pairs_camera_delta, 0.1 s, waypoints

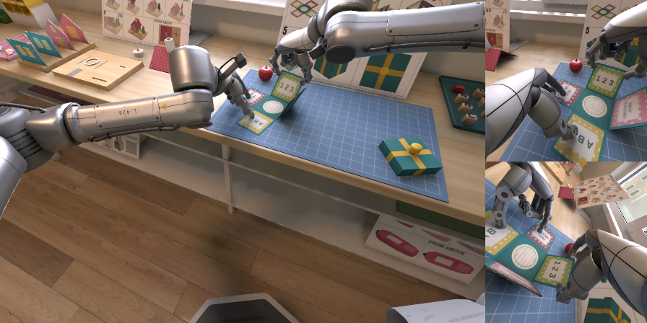R 133 -235 620, 15 47 87, -75 -52 41, 41, tips 13 13 129, 16 91 130, 7 49 68, -11 46 60. L 19 -162 618, 57 47 67, 14 75 -65, 46, tips 12 -8 133, 17 -94 134, 7 -47 80, -11 -43 71. Base. Head -5 51. Camera 397, 0 -63 -77

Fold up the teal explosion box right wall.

R: position x=+0 y=+0 z=+1 rotation rx=-0.1 ry=-0.3 rz=+0.0 grip=+1 thumb thumb_x=+0 thumb_y=-1 thumb_z=+2 index index_x=+0 index_y=+2 index_z=+2 middle middle_x=+0 middle_y=+0 middle_z=+0 ring ring_x=+0 ring_y=+0 ring_z=+1 | L: position x=+0 y=+1 z=+3 rotation rx=+0.2 ry=-0.5 rz=-0.8 grip=-2 thumb thumb_x=+0 thumb_y=-2 thumb_z=+0 index index_x=+0 index_y=+1 index_z=+0 middle middle_x=+0 middle_y=+0 middle_z=+0 ring ring_x=+0 ring_y=+0 ring_z=+0 | base forward=-1 left=+0 turn_left=+0.0 | head pan=+0.2 tilt=+0.0
